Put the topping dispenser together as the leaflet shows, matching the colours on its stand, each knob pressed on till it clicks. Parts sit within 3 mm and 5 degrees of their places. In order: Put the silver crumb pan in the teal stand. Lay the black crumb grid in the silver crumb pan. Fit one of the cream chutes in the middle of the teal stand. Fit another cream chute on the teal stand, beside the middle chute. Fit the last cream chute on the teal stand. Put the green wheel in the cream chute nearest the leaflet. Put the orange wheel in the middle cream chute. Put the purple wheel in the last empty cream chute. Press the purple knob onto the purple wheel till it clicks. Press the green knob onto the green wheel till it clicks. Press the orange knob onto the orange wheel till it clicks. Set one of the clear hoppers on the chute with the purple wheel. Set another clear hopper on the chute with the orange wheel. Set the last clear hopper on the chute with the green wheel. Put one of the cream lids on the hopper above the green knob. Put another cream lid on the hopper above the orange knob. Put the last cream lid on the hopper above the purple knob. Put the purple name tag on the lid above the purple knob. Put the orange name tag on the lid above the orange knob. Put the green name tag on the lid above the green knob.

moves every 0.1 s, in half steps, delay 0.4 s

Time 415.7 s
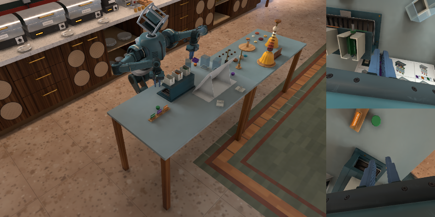C541 R485796660500600500400500498023e410753660 L557779736489599489578515560006e590747808

L395500417490494510500
L395502417492496510500e447490412
L395506419492496508500e439490416
L402518423494494506500e438498422
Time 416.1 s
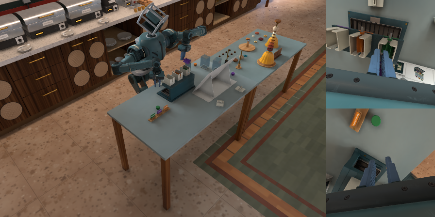C541 R485796660500600500400500498023e410753660 L535774720482597483574525563006e585741790

L412534431494496506500e444510432
L443546454e467518457
L473548477496498502500
L494532490498498502500
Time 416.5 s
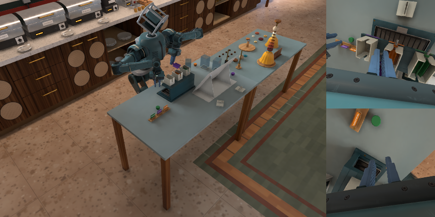C541 R485796660500600500400500498023e410753660 L512774702476594477569533564006e573738770

L500512498
hold
hold
L504508498
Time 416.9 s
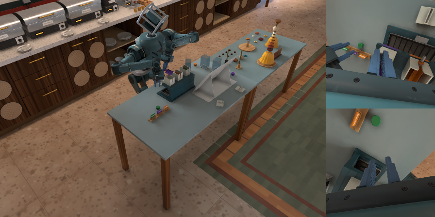C541 R485796660500600500400500498023e410753660 L499782692474593474567537565006e565741760

L504518498502500500500
L502526498
L500532500
L500536500
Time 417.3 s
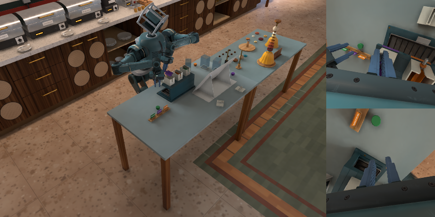C541 R485796660500600500400500498023e410753660 L499784692473593474566538565006e565742759

L502536500
L502536500
L500536502e506512502
L500534500e504512500
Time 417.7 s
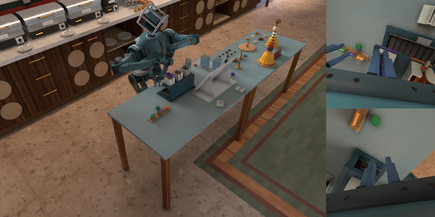C541 R485796660500600500400500498023e410753660 L499789691473593475566537565006e566745759

L500526500e504512500
L500514500e502506500
L500504500e502500502
Le502500502
